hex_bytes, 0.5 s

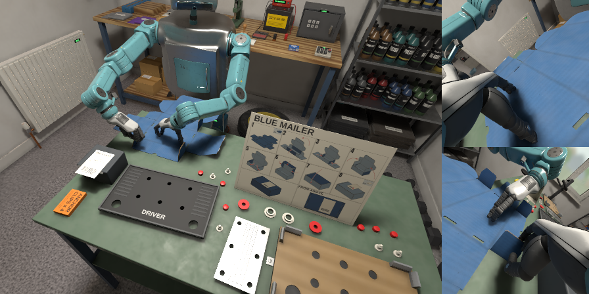R -322 687 711, 3 100 6, 92 0 -39, 8, tips 17 31 106, 17 65 108, 6 43 73. L -179 705 752, 0 100 6, 90 2 -43, 96, tips 15 10 124, 21 -102 126, 5 -102 124. Base. Camera 1540, 4 70 71, 100 -6 0

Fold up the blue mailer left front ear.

7FE7D1801800800800F6E80181E801800800800800800800800800800800800800000800800800800800800800800800800800800
